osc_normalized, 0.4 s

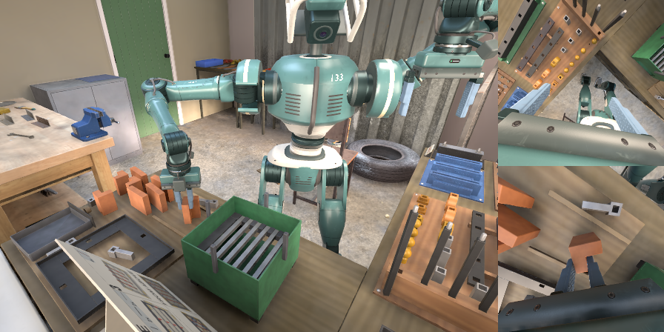R 338 -379 79, 0 0 -100, -23 97 0, 22. L 339 241 395, 0 0 -100, 0 -100 0, 110. Base. Camera 972 -78 574, -87 -14 -48, -14 99 -2

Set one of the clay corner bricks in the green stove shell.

[0.001, 0.000, 0.106, 0.000, 0.000, 0.000, 0.99, 0.000, 0.000, 0.000, 0.000, 0.000, 0.000, -1.00, 0.000, 0.000, 0.000]
